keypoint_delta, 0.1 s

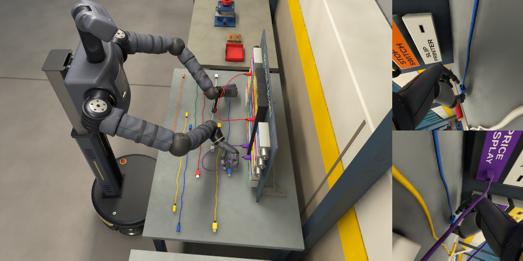R 162 1241 753, -4 57 -82, 100 0 -5, 16, tips 15 25 124, 16 69 126, 7 44 74, -10 41 65, -21 39 59. L 202 1241 1289, 8 57 82, -100 1 9, 16, tips 15 -25 124, 15 -69 125, 7 -43 74, -10 -40 66, -21 -39 60. Base. Camera 1260, 0 78 62, 100 0 0

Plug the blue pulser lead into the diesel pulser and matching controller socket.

R500505500504501500495501500t500500500i500500500m499499499r500500500l499500499 L500505500500501499500501499t500500500i500500500m500500500r500500500l500500500
